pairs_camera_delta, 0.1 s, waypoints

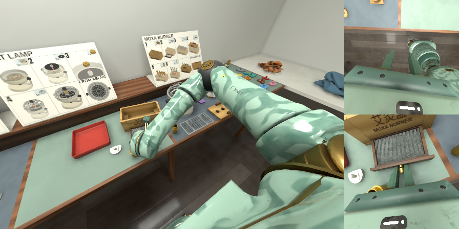R -118 128 547, -19 18 96, 95 -22 23, 14. L -462 193 153, -1 72 70, 94 -23 25, 38. Base. Head -32 45. Camera 504, 0 -71 -70

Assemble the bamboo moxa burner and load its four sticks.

R: position x=-2 y=-5 z=+3 rotation rx=-0.1 ry=-0.7 rz=-0.6 grip=-14 | L: position x=+0 y=+0 z=+0 | base forward=+0 left=-1 turn_left=+0.0 | head pan=+0.1 tilt=+0.0
